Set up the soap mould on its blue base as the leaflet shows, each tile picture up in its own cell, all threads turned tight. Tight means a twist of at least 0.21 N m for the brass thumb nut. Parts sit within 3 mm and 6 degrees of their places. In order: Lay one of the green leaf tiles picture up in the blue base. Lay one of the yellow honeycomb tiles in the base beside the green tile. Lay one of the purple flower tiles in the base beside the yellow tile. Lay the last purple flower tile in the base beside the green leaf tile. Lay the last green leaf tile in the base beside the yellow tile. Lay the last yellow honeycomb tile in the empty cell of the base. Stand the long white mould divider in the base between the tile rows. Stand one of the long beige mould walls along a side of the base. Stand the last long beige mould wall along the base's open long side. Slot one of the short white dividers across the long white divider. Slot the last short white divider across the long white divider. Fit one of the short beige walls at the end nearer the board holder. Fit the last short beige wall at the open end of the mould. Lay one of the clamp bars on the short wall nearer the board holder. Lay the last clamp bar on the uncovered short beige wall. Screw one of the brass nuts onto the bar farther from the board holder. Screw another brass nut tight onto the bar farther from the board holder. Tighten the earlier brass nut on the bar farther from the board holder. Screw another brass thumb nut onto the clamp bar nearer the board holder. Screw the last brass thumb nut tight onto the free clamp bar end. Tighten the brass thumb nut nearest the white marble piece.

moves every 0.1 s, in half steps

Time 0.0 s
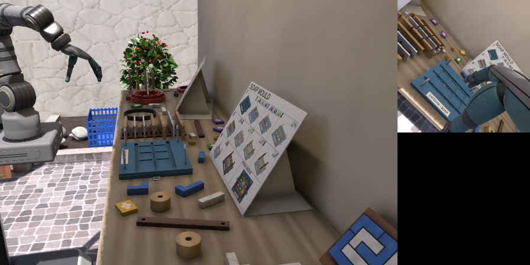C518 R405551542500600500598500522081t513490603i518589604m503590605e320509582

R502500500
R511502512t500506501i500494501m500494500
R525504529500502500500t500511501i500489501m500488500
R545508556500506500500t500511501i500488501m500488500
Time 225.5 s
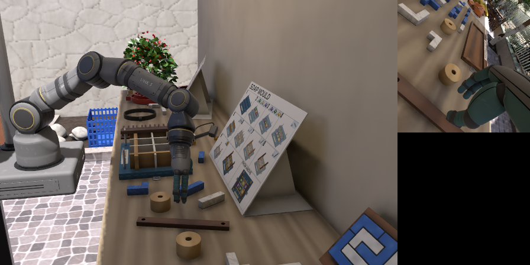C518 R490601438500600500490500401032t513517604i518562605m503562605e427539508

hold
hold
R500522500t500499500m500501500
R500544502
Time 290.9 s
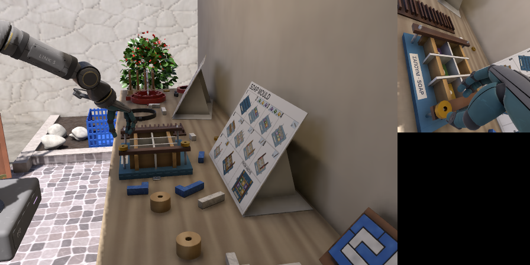C518 R440587510500600500570500571036t512515604i520563605m505564605e369509443

B507515500
B512528500
R503502505 B517538500
B521548500
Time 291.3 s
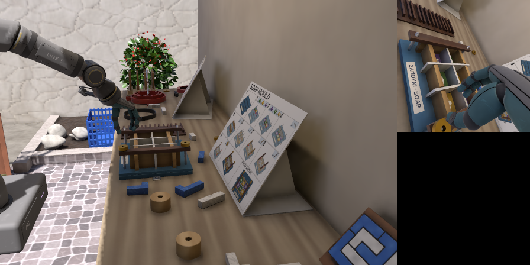C518 R443587520500600500570500571036t512515604i520563605m505564605e372509454

B524555499
B526560499
B528563499
B529565500
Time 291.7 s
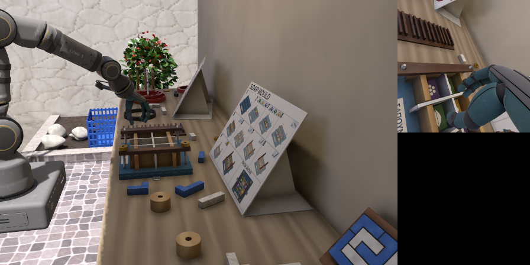C518 R449587545500600500570500571036t512515604i520563605m505564605e378509478

B528564500
B526559500
B523553499
B520545499
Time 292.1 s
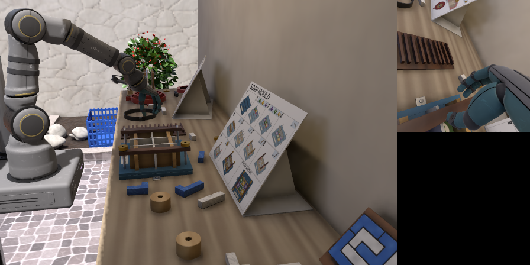C518 R455587571500600500570500571036t512515604i520563605m505564605e384509504

B516536500
B511525500
B506514500
hold
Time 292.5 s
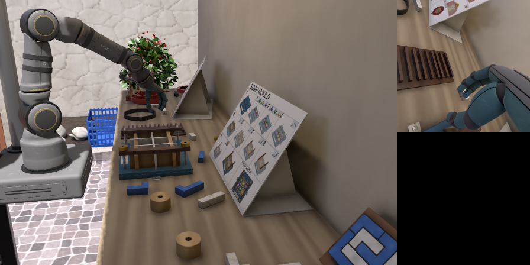C518 R458587583500600500570500571036t512515604i520563605m505564605e387509516

hold
hold
hold
R503500497i500501500
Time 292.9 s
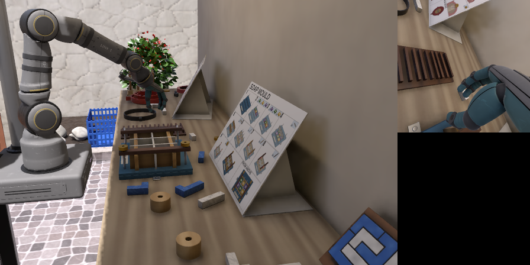C518 R458587583500600500570500571036t512515604i520563605m505564605e387509516

R510500481500494500500
R518502461500488500500
R531504434500480500500
R540506411500474500500
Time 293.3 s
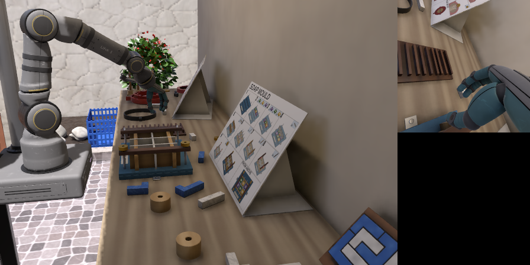C518 R461587578500600500566500575036t512515604i520564605m505564605e387509515

R549508395500468500500
R554508388500466500500
R555508388500464500500
R555508388500464500500
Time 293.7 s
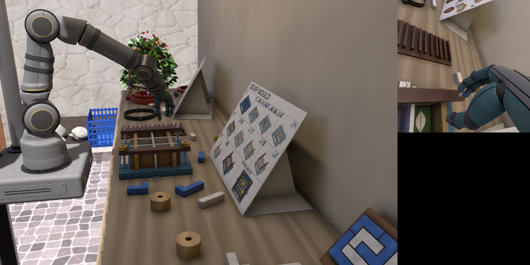C518 R469589559500600500551500586036t512515604i520564605m505564605e391509514

R553508386500464500500
R553508386500464498500
R553508386500464498500
R554510388498464500500
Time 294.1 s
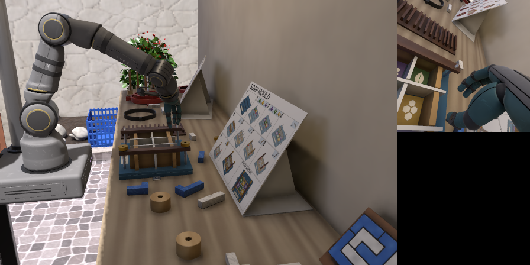C518 R479590540500600501531499595036t512515604i520564605m505564605e402512515

R552510391498468500500
R546508400498470500500
R536506423500476500500
R525506447500484500500
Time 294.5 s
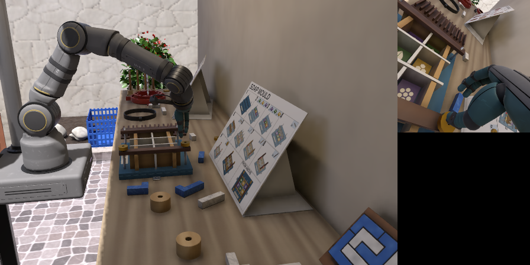C518 R487591523500600500512500599036t512515604i520564605m505564605e415518512

R514516470500492500500
R507526484500496500500
R503532493
R502530498
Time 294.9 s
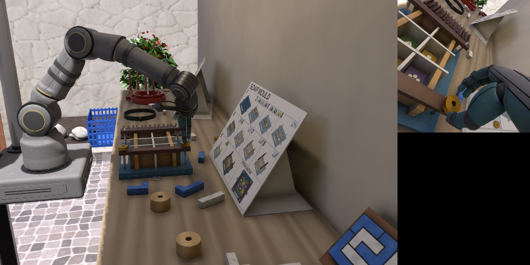C518 R489595519500600500508500600036t512515604i520564605m505564605e419521511

R500520500
hold
R500502500
hold
hold
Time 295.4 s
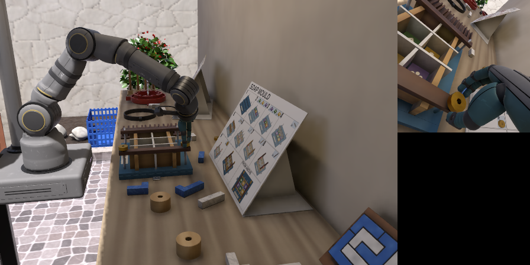C518 R489598519500600500508500600036t512515604i520564605m505564605e420522511

Rt500505500i500495500m500495500
Rt500511500i500490500m500489500
Rt500511500i500489500m500489500
Rt501502500i500499500m500499500
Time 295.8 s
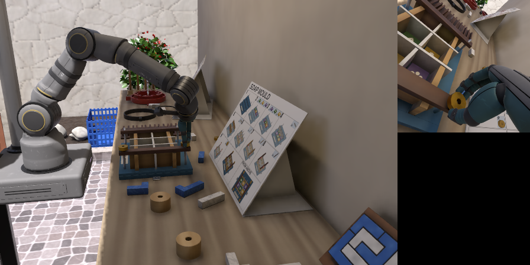C518 R489598519500600500508500600024t512520605i520557606m505557606e420522511

Rt502514496i499496498m500496497
Rt503527489i498490496m499490494
Rt504531486i498486495m499486493
Rt503529487
R500498502500512500500t503530486i498484495m500484493
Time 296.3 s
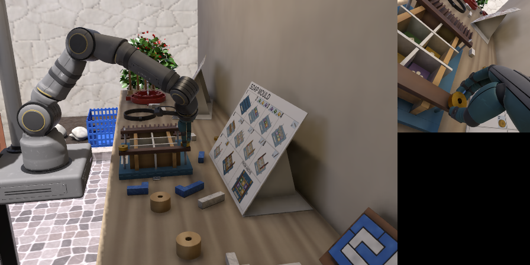C518 R489598518500600500508500600021t513523604i520557604m505557604e420522511

R502498502500532500500t503530487
R502498502500550500500
R502498502500560500500
R502498502500564500500
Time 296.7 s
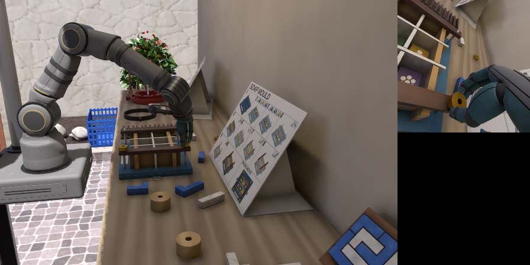C518 R489598519499600500536500593021t511523604i520556604m506557604e415519511

R502498502500566498500
R502498500500566498500
R504498499500566500500t506532486i498486496m498484494
R504498499500566500500
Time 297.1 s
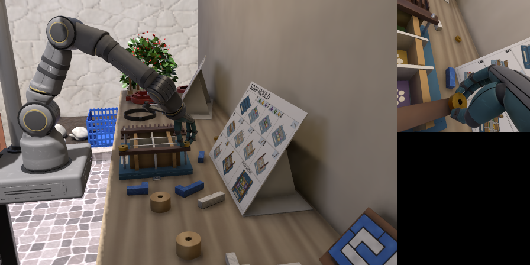C518 R488598519499600500568500573021t509523604i520556605m505557605e407514512

R504498499500566500500
R504498499500564500500t510531486
R502498500500564500500
R502498500500564500500
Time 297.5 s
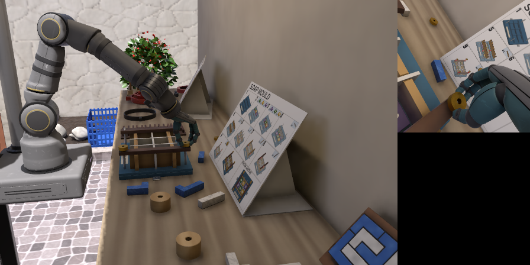C518 R489598518499600500590501543018t506524603i520556605m504555604e401512513

R502498500498566500500
R502498500498566500500t513531486i498485495
R502498502500566500500
R502498502500558498500t515530486e488500537
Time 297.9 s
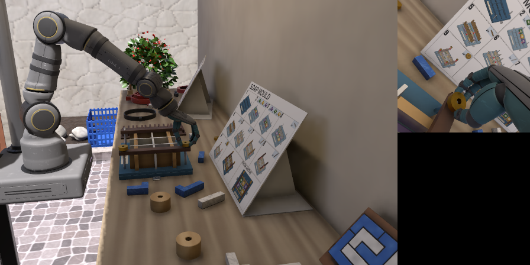C518 R489598518499600500600501506017t504525603i522554605m504555605e397510516

R502498502500544498500
R502498502500532498500t518530487
R502498502500526500500
R502498502500524500500t519529487i496487495m500487494
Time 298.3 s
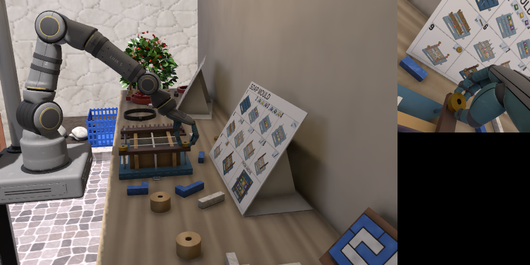C518 R489598518500600500599500487017t504525603i522554605m505555605e395511521

R502498502498522500500t520528487i496488495
R502498502498522500500t521527488m500488495
R500500500500498500500
Rt521527488
